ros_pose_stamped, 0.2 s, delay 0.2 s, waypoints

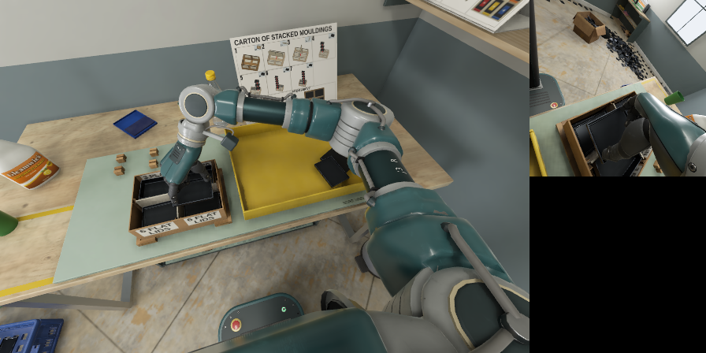R 434 89 125, 1 -1 -100, -54 84 -1, 54, tips 13 2 126, 11 98 124, 6 43 74, -10 40 66, -21 39 60. Base. Camera 124 -20 579, 54 -15 -83, -26 -97 0
pose: {position: {x: 0.4336, y: 0.0888, z: 0.1245}, orientation: {x: -0.280, y: 0.960, z: -0.007, w: 0.004}}
gripper: {position: 0.0535}
thumb: {thumb_x: 0.0133, thumb_y: 0.0020, thumb_z: 0.1258}
index: {index_x: 0.0110, index_y: 0.0977, index_z: 0.1241}
middle: {middle_x: 0.0060, middle_y: 0.0434, middle_z: 0.0742}
ring: {ring_x: -0.0099, ring_y: 0.0403, ring_z: 0.0662}
little: {little_x: -0.0208, little_y: 0.0389, little_z: 0.0596}
base: {forward: 0.0000, left: 0.0000, turn_left: 0.000}

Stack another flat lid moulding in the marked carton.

pose: {position: {x: 0.4301, y: 0.0867, z: 0.1219}, orientation: {x: -0.279, y: 0.960, z: -0.005, w: 0.004}}
gripper: {position: 0.0611}
thumb: {thumb_x: 0.0135, thumb_y: -0.0041, thumb_z: 0.1251}
index: {index_x: 0.0104, index_y: 0.1016, index_z: 0.1232}
middle: {middle_x: 0.0060, middle_y: 0.0435, middle_z: 0.0749}
ring: {ring_x: -0.0100, ring_y: 0.0403, ring_z: 0.0668}
little: {little_x: -0.0205, little_y: 0.0389, little_z: 0.0596}
